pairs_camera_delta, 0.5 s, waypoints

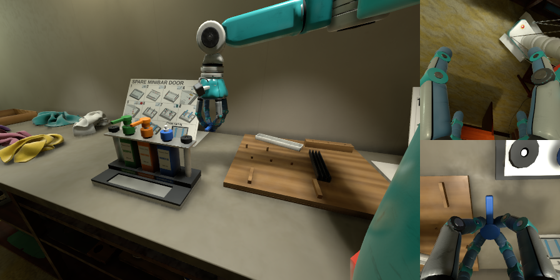R 6 -47 487, 0 92 39, -41 -36 84, 21, tips 0 -17 123, 17 0 123, 0 17 123, -17 0 123. L -403 -52 -151, 0 92 39, 70 -28 66, 126, tips 0 73 123, 73 0 123, 0 -73 123, -73 0 123. Base. Head -46 23. Camera 1111, 0 -92 -39

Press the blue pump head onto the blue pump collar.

R: position x=-102 y=-29 z=-54 rotation rx=+0.2 ry=+0.1 rz=+0.0 grip=-15 thumb thumb_x=+0 thumb_y=+20 thumb_z=-11 index index_x=-28 index_y=+0 index_z=-18 middle middle_x=+0 middle_y=-29 middle_z=-19 ring ring_x=+27 ring_y=+0 ring_z=-18 | L: position x=+0 y=+0 z=+0 rotation rx=+0.1 ry=-0.1 rz=+0.0 | base forward=+0 left=+0 turn_left=+0.0 | head pan=+0.2 tilt=+0.0
